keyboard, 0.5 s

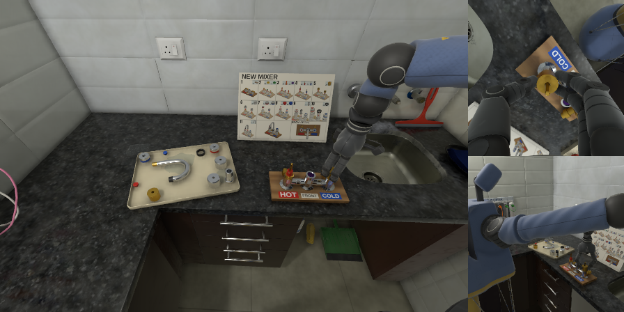R 346 520 462, 0 100 0, -73 0 -69, 29, tips 0 -26 176, 15 26 178, -15 26 178. Base. Head -6 44. Camera 619, 0 70 72, 100 0 0

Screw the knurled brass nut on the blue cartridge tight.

> d1 s2 e51 x15
